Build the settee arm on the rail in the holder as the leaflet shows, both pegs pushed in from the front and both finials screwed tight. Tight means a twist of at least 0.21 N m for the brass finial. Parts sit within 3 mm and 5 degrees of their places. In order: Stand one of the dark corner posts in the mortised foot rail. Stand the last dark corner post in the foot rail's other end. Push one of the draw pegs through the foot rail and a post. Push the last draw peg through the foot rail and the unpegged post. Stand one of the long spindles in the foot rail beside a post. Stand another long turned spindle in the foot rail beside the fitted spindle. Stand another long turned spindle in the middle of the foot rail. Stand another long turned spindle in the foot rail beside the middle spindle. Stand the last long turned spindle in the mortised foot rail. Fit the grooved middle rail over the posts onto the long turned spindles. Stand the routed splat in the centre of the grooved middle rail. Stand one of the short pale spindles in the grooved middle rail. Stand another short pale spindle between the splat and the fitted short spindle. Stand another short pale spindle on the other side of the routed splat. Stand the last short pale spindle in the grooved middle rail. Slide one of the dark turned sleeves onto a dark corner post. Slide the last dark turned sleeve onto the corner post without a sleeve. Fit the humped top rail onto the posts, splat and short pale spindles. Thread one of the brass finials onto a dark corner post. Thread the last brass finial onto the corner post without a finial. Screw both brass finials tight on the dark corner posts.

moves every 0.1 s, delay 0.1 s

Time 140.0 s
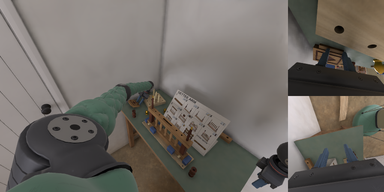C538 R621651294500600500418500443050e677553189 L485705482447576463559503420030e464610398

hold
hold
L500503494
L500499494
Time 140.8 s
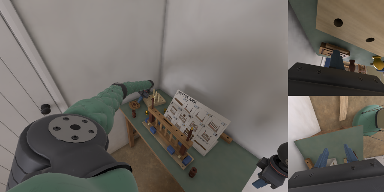C538 R621651293500600500418500443050e677552187 L486699479448577462559500419000e454606398

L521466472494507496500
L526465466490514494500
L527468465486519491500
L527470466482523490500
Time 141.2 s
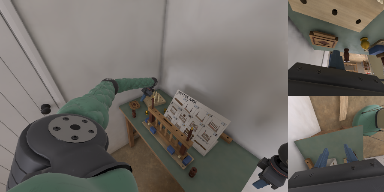C538 R621650293500600500418500443050e677552188 L494687469447576463546489412000e445601400

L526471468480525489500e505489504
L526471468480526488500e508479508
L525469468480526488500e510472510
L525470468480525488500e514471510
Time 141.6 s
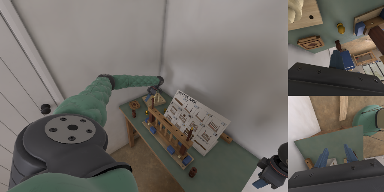C538 R621651293500600500418500443050e677552188 L505676456445575462508460409000e440594401

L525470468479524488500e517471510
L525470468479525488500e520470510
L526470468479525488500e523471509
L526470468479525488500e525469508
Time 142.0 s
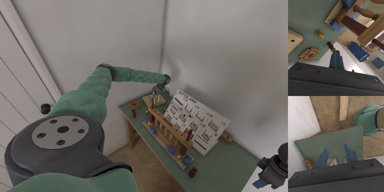C538 R621650293500600500418500443050e677552188 L515664443444573461469437429000e441580405

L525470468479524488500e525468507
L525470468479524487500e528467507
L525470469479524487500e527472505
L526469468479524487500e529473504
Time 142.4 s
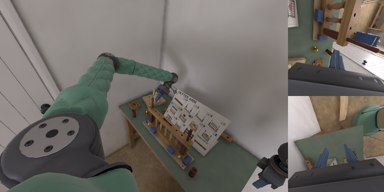C538 R621650293500600500418500443050e677552188 L525653429442571460437430467000e447565408

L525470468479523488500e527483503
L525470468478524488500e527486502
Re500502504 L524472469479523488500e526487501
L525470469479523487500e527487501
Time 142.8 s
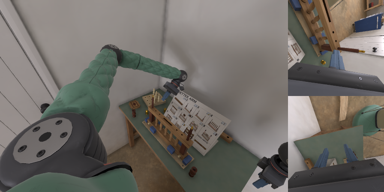C538 R621650293500600500418500443050e677553188 L535641417440568459422439513000e453556409

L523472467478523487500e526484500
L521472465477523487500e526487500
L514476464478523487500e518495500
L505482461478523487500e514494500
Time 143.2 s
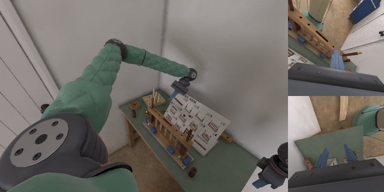C538 R621651293500600500418500443050e677552188 L545631403439567458424465555000e459548409

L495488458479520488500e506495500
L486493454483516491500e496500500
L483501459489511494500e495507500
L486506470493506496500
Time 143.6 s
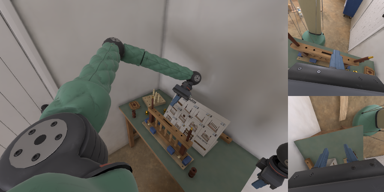C538 R621651293500600500418500443050e677552189 L541628386437565457440495580000e458546409

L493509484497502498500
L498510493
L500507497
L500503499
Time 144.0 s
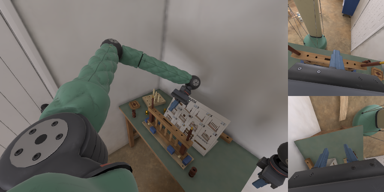C538 R621650293500600500418500443050e677552188 L539631380437565457443500582000e455548409

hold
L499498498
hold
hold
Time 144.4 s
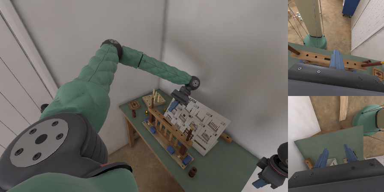C538 R621650293500600500418500443050e677552188 L539632380437565457443500582000e455549409

L505498508500500500540
L509499519500500500540
L513501533501501499540
L514505545502501498540e524501500
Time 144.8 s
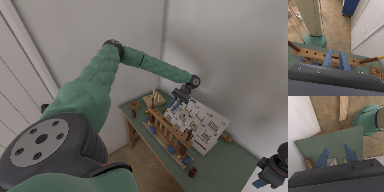C538 R621650293500600500418500443050e677552189 L541632386437565457443500582034e457549409

L507511552502502496540
L497516552503503495534
L484522549503503495500
L476526545504503495500e494510500
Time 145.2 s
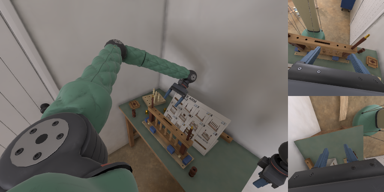C538 R621649293500600500418500443050e676551188 L542638409440570461446501584096e458550409

L472528541504502495500e493511501
L470528540503502495500e493512501
L471529538503503495500e496511500
L470530539504503495500
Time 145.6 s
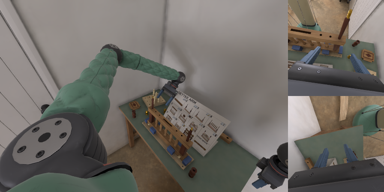C538 R621651293500600500418500443050e677552188 L532650425444575464448502585096e454554409

L472526539504503495500
L471528539503503495500
L471528539503503496500e501514499
L470528540504502496500e505512500
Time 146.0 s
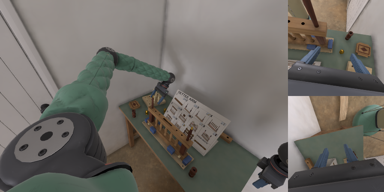C538 R621650293500600500418500443050e677552188 L520662442448580470452502588096e447558408

L471528539504503495500
L472528538503503495500
L472527539503503496500
L471528539504503496500e513518500
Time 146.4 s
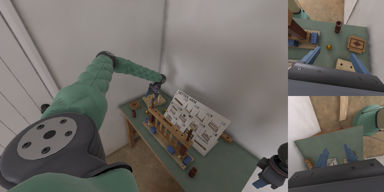C538 R621651293500600500418500443050e677552188 L509675459452584474455502589096e445563408

L470528539504503496500
L472527538503502496500
L474526534502502497500
L477524530502501498500
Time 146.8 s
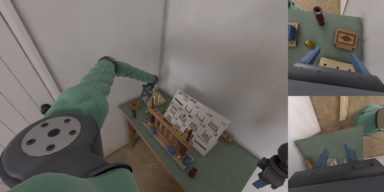C538 R621651293500600500418500443050e677552188 L497688476456587479458501591096e447570407

L485517519
L493511508
L498505501
L499502499
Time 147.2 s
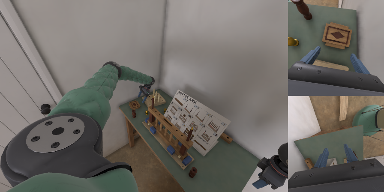C538 R621651293500600500418500443050e677552187 L491695483457588480458500591096e451578406

hold
L499499499
hold
hold
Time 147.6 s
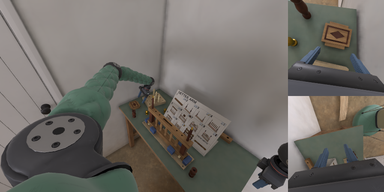C538 R621651293500600500418500443050e677552188 L491696484457588480458500591096e452579406

hold
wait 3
L499496498
hold
L500497498
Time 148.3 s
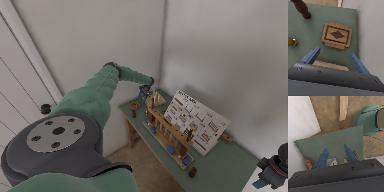C538 R621651293500600500418500443050e677552188 L491696484457588480458500591096e451579406

hold
hold
L498504495e515508499
L497512492
L494518492
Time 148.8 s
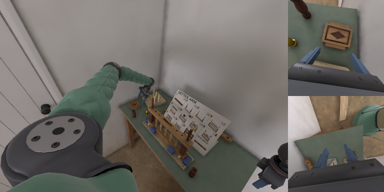C538 R621651293500600500418500443050e677552188 L490698483457588480458500591096e451578406

L490521492
L490517494
L493511495500501499460
L497504497500501499460
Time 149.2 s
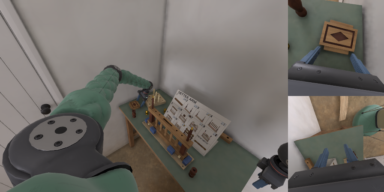C538 R621651293500600500418500443050e677552188 L487706481457588480459500591096e451583405

L498499498501500500460
L500498498500500500460
L500498498500500500490
L500498498500500500490
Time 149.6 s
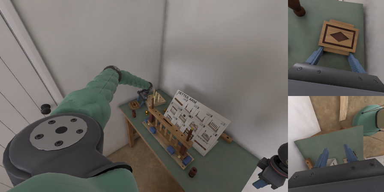C538 R621651293500600500418500443050e677552188 L487707480457588481459500591079e451583405

L500497499500500500490
L500493498
L500488498
L499481498
L501476496e504492502
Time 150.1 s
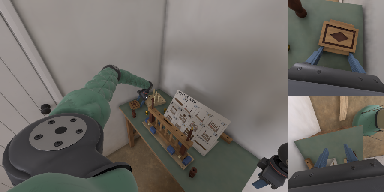C538 R621651293500600500418500443050e677552187 L487704480458588481459500591079e448581405

L509470487499502501500e503486503
L518467477496506500500e502484503
L523465469491512500500
L525467466487518499500
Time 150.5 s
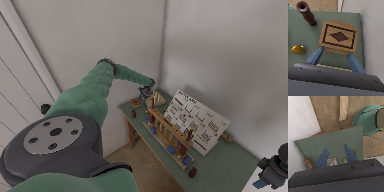C538 R621651293500600500418500443050e677552187 L492693474457588480465503594079e445573406

L525468466484523499500
L524470467481525498500
L524471467479526497500e518494503
L524470467479526497500
